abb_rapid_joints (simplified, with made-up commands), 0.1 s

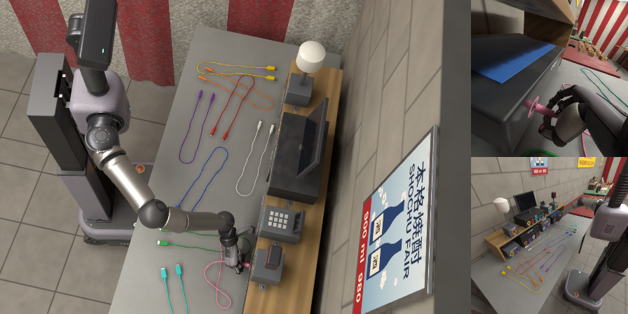R joints 86 57 53 76 43 61 -12, 542 -464 32, 53 -13 -84, -28 -96 -3, 2, tips 12 28 89, 17 49 91, 5 37 56, -8 35 50. Torso joints 796. Base. Camera 385 -857 1816, 7 42 -91, 100 -1 7
MoveAbsJ [86.1,56.8,52.6,75.9,43.2,61.3,-11.9], v10, fine, tool0;
g_MoveTo 2.2;
Set_thumb [12.0,28.3,89.3];
Set_index [16.6,49.3,91.4];
Set_middle [5.3,36.8,56.3];
Set_ring [-8.4,34.8,49.7];
Set_torso [796.0];
Set_base [0.0,0.0,0.0];

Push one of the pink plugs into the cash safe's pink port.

MoveAbsJ [86.0,56.7,52.7,75.5,43.5,61.1,-12.3], v30, fine, tool0;
g_MoveTo 17.2;
Set_thumb [14.7,18.0,91.4];
Set_index [14.6,61.1,91.4];
Set_middle [5.3,36.9,61.1];
Set_ring [-8.4,34.5,55.1];
